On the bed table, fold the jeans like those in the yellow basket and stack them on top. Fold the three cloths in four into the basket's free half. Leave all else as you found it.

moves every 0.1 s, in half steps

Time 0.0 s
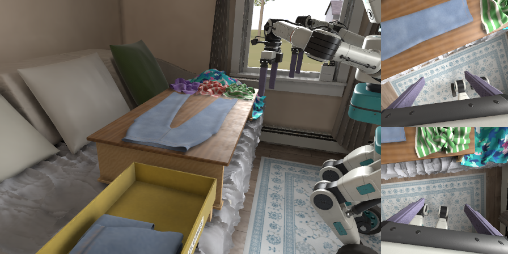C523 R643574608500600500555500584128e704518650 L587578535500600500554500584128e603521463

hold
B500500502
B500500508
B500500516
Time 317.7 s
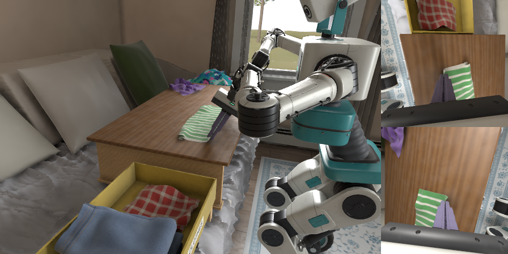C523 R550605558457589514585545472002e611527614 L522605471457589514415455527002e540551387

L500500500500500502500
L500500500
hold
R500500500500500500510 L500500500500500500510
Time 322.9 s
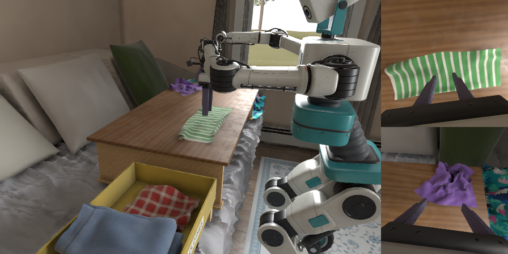C523 R517589643462591518542500591110e616528616 L521598520500600500531500595051e528543446

hold
L500516500e499500496
L500532500
L500538500
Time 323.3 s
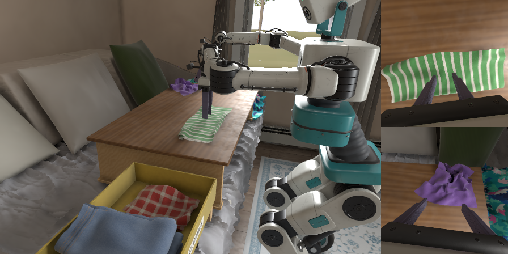C523 R517589643462591518542500591110e616528616 L521603520500600500531500595051e528544445

L500536500
L500524500
R500500500 L500508500500500502500
hold
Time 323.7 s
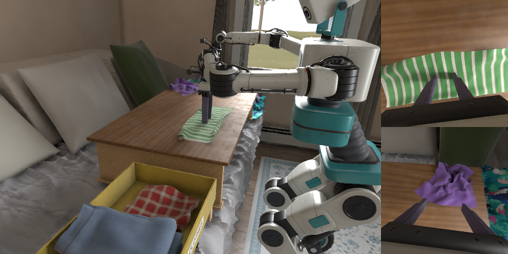C523 R517589643462591518542500591110e616528616 L521607520500600500531500595051e528546445

hold
hold
L500502500
L500506500
L500506500
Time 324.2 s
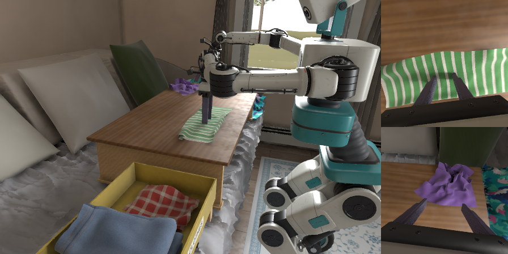C523 R517589643462591518542500591110e616528616 L521607520500600500531500595051e528547445

L500506500
L500508500500500500497
L500508500500500500494
hold
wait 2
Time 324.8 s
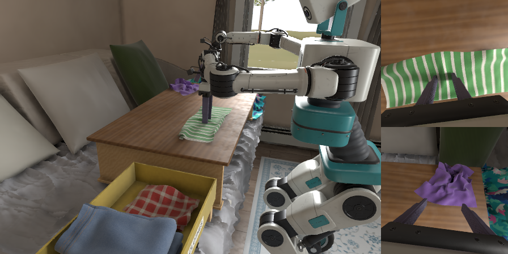C523 R517589643462591518542500591110e616528616 L521607520499600500531500595045e528547445

hold
hold
L500506500498500500495
hold
L500508500500500500497
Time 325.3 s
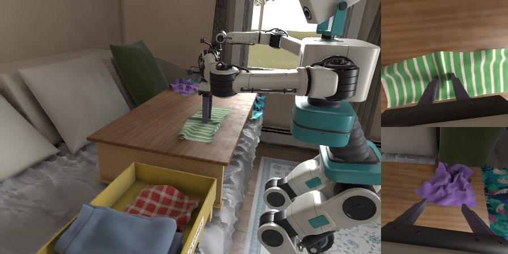C523 R517589643462591518542500591110e616528616 L521607520500600500531500595037e528547445

L500508498500500500490
L498508498500500500497
hold
hold
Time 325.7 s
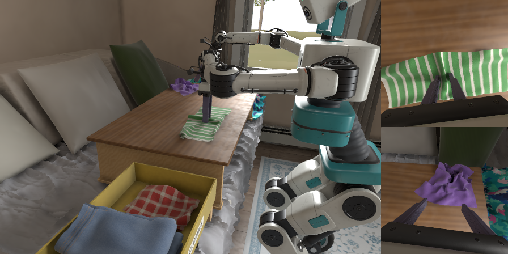C523 R517589643462591518542500591110e616528616 L521607520500600501531500595034e528547445

hold
L500508498498500500495
hold
hold
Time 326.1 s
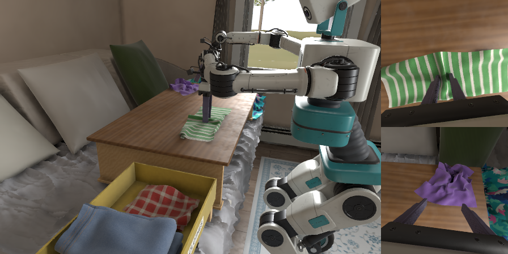C523 R517589643462591518542500591110e616528616 L521607520500600500531500595029e528547445

hold
L500508498500500500495
hold
L500508498498500500494
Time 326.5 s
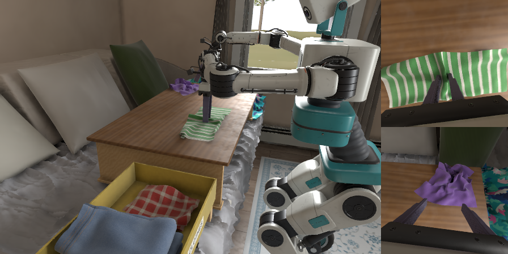C523 R517589643462591518542500591110e616528616 L521607520499600500531500595019e528547445

hold
L500508498500500500495
hold
L500510498500500500493
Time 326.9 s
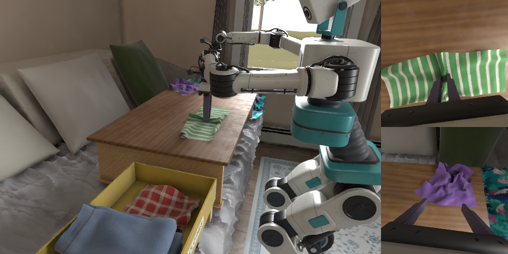C523 R517589643462591518542500591110e616528616 L521607520499600500531500595010e528547445

L500508498498500500493
L500508500498500498495
L500508500500500498495
L500508500500500500495
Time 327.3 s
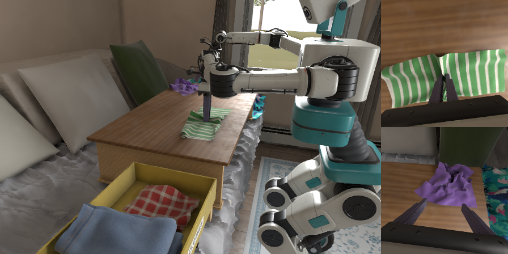C523 R517589643462591518542500591110e616528616 L521607520500600500531500595009e528547445

L500508500500500500495
hold
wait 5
L500500500
L500488500
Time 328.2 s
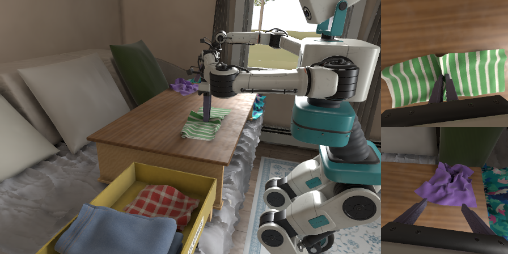C523 R517589643462591518542500591110e616528616 L521607520500600500531500595008e528547445

L500476500
L500468500
L500464500
L500460500
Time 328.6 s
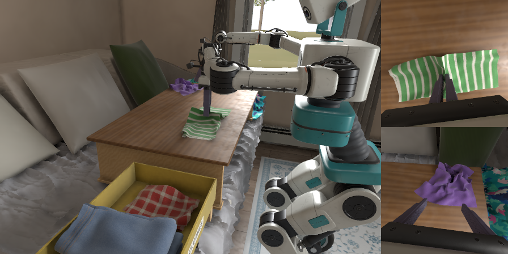C523 R517589643462591518542500591110e616528616 L521600520500600500531500595007e528544445

L500456500498500500500
L500450500
L500444498500498500500e501464504
L500438498500496500500e502452498
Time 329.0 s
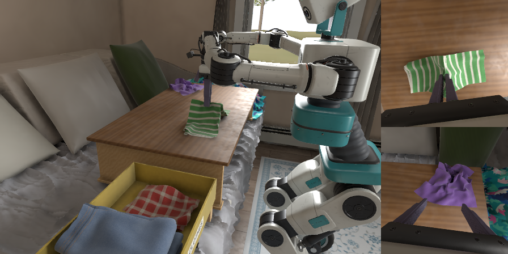C523 R517589643462591518542500591110e616528616 L521588519500600500530500595007e528538446

L499432496e504442499
L498428498500498500500e508434500
L498422498500496500500e513434498
L499416496e516434503
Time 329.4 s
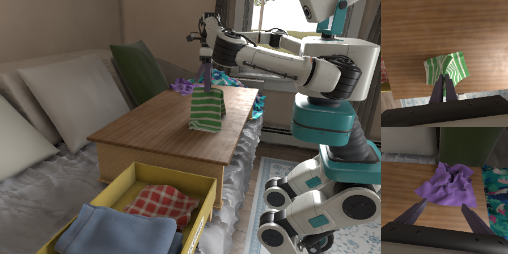C523 R517589643462591518542500591110e616528616 L520571519500600500527500596007e530524446

L499410496500498500500e522428504
L499412496e528424505
L499446496500498500500e518454503
L500482498e506484501
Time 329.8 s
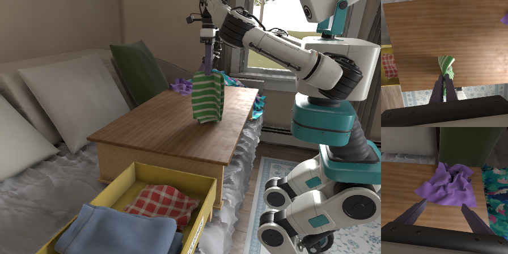C523 R517589643462591518542500591110e616528616 L520557518500600500526500596007e534510447

hold
hold
hold
hold
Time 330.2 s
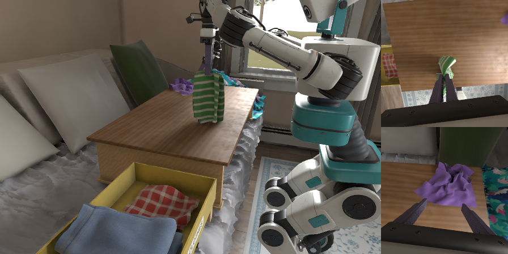C523 R517589643462591518542500591110e616528616 L520557518500600500526500596007e534510447

hold
hold
hold
hold
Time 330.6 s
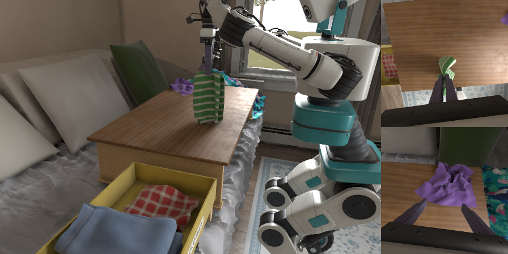C523 R517589643462591518542500591110e616528616 L520557518500600500526500596007e534510447

hold
hold
hold
hold
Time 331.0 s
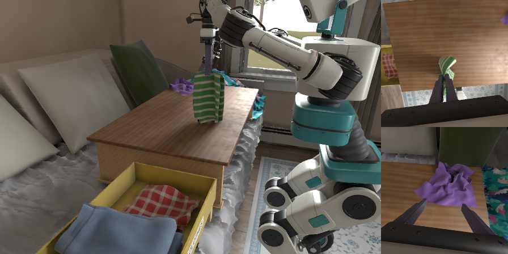C523 R517589643462591518542500591110e616528616 L520557518500600500526500596007e534510447

hold
hold
hold
hold
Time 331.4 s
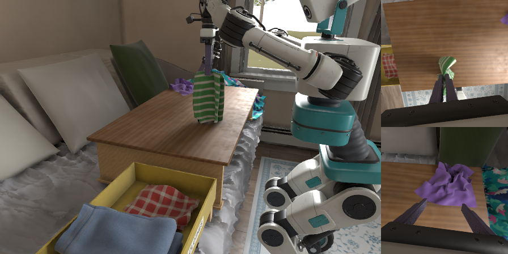C523 R517589643462591518542500591110e616528616 L520557518500600500526500596007e534510447

hold
hold
L487498481500488500500
L472496462500478500500
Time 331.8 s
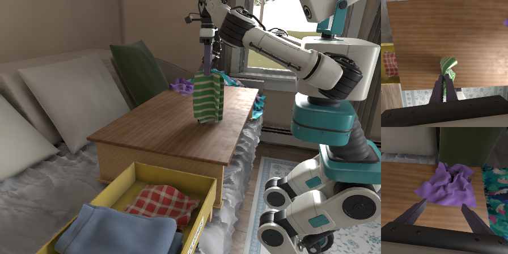C523 R517589643462591518542500591110e616528616 L518556515500600500520500598007e534510446

L468496453500474500500
L470496452500474500500
L470496452498476500500
L470496454498476500500
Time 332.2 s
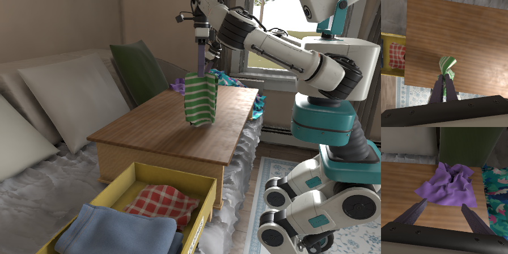C523 R517589643462591518542500591110e616528616 L512556504500600500501500600007e533510437

L468498453500474500500
L468496451500474500500e501496462
L468496451500474500500e503494464
L468498453500474502500e505490464
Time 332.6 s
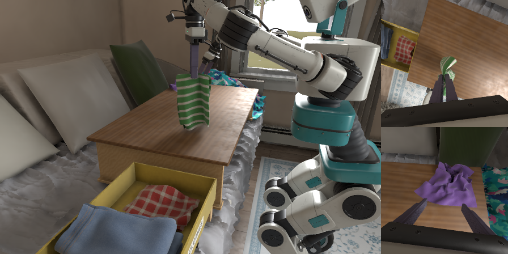C523 R517589643462591518542500591110e616528616 L505555494500600500481500598007e532510429

L468500451500474502500e509484463
L469498449500476500500e506490469
L466498451500476500500e503500472
L464498451498474500500
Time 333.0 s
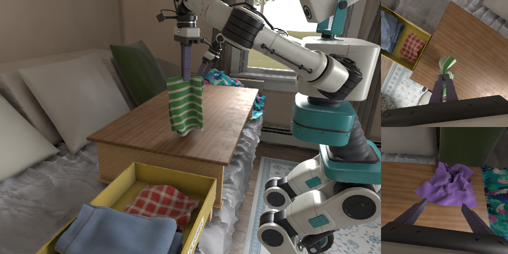C523 R517589643462591518542500591110e616528616 L497555483500600500462500593007e534508421

L467498449498474500500
L467500447500476500500
L466502445502476502500
L462502442501476504500
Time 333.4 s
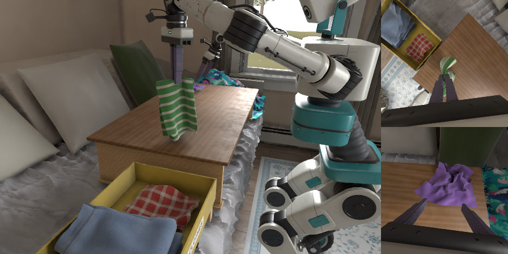C523 R517589643462591518542500591110e616528616 L490555471499600500445499584007e534510415

L460500440501476504500
L459500435502476502500e508502469
L458500431504476503500e508502467
L456500429503476505500e508504469
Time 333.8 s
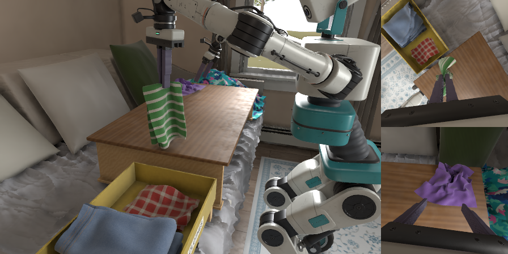C523 R517589643462591518542500591110e616528616 L480555456497600502431496572007e536511408

L456502429501478504500
L456502429501478504500
L458504431501476504500
L458504433501476504500
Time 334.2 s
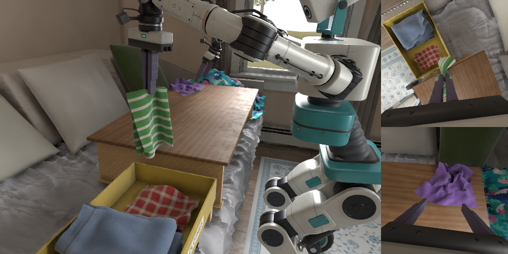C523 R517589643462591518542500591110e616528616 L471555440494600503419493559008e537513403

L460504440501476504500
L461502446501476504500
L464502453501476504500
L469504462501478504500
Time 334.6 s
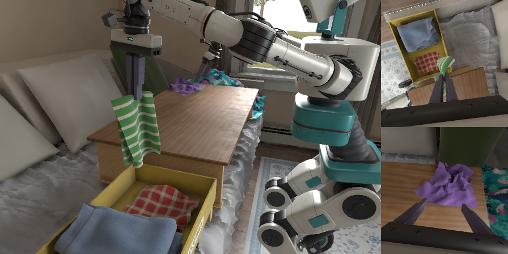C523 R517589643462591518542500591110e616528616 L463556429491600504410490543008e536514403

L473506471501478504500
L475506479501478504500
L478512488501486504500e497500506
L481522494501496504500e498504500
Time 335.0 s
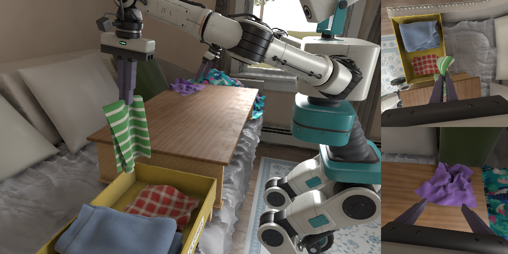C523 R517589643462591518542500591110e616528616 L458559425488599503406487531008e535515405

L482534497501500504500e498514491
L485548495502500502500e498522487
L484558497504500503500e497528483
L484564499501500504500e497534481
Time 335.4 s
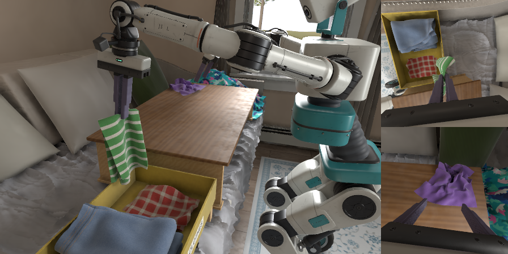C523 R517589643462591518542500591110e616528616 L454570424486599505406485531008e534519403

L486568499501500504500
L487566502501500504500
L494540501
hold
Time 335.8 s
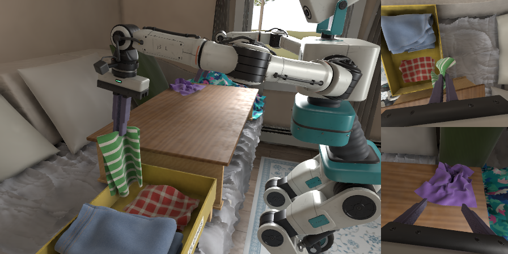C523 R517589643462591518542500591110e616528616 L452581424483599505406483530007e534525399

L500498500
hold
hold
hold
